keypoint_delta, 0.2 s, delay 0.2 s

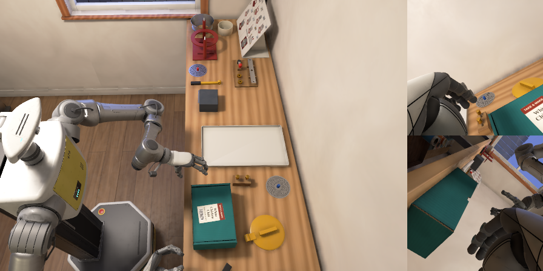R -92 1192 201, 100 -7 4, -4 -9 99, 29, tips 15 28 134, 24 73 135, 7 73 135, -12 75 132. L -47 1102 532, 33 94 -10, -94 32 -9, 97, tips 9 6 134, 25 -108 136, 6 -108 136, -12 -108 131. Base. Camera 2194, 0 83 55, 100 0 0

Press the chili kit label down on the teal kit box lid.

done
